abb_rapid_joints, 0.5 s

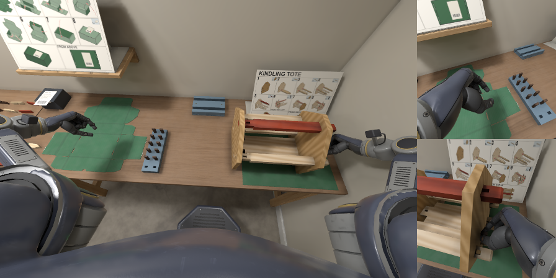R joints 90 47 -63 72 76 -84 -11, 403 -451 1020, -15 56 -81, 96 -10 -25, 0, tips 16 36 124, 17 54 126, 7 45 63, -10 43 56, -22 42 51. L joints 76 45 -25 62 65 -97 -34, 415 514 1072, 0 -50 -87, -100 0 0, 9, tips 15 -30 125, 15 -63 126, 6 -44 75, -10 -40 66, -22 -39 60. Torso joints 760. Base. Head 4 60. Camera 99 4 1604, 50 3 -87, 6 -100 0
T_ROB_R: MoveAbsJ [90.4,46.5,-63.5,71.5,75.9,-83.6,-11.4], vmax, fine, tool0;
T_ROB_R: g_MoveTo 0.0;
T_ROB_R: Set_thumb [15.7,36.3,124.4];
T_ROB_R: Set_index [16.7,54.1,125.9];
T_ROB_R: Set_middle [6.5,45.4,62.6];
T_ROB_R: Set_ring [-9.9,42.9,56.1];
T_ROB_R: Set_little [-21.9,41.7,50.6];
T_ROB_L: MoveAbsJ [75.5,44.9,-25.0,62.2,64.5,-96.7,-34.0], vmax, fine, tool0;
T_ROB_L: g_MoveTo 8.5;
T_ROB_L: Set_thumb [15.0,-30.0,124.6];
T_ROB_L: Set_index [15.4,-63.3,125.7];
T_ROB_L: Set_middle [6.2,-43.6,74.8];
T_ROB_L: Set_ring [-9.8,-39.9,66.4];
T_ROB_L: Set_little [-21.5,-39.1,60.2];
Set_torso [759.8];
Set_base [0.0,0.0,0.0];
Set_head [3.5,60.1];

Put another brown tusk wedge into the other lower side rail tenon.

T_ROB_R: MoveAbsJ [89.5,45.7,-63.9,70.7,74.9,-82.4,-12.6], vmax, fine, tool0;
T_ROB_R: Set_thumb [17.3,47.6,120.4];
T_ROB_R: Set_index [18.3,42.2,121.5];
T_ROB_R: Set_middle [6.5,45.4,62.4];
T_ROB_R: Set_ring [-10.1,42.4,55.9];
T_ROB_R: Set_little [-21.6,41.8,50.5];
T_ROB_L: MoveAbsJ [75.5,44.9,-25.0,62.1,64.5,-96.7,-34.0], vmax, fine, tool0;
T_ROB_L: Set_thumb [15.0,-30.1,124.6];
T_ROB_L: Set_index [15.2,-63.7,125.7];
T_ROB_L: Set_middle [6.1,-43.5,75.2];
T_ROB_L: Set_ring [-9.8,-39.9,66.5];
T_ROB_L: Set_little [-21.3,-39.2,60.2];
Set_base [-0.1,0.1,0.0];
Set_head [3.3,60.0];
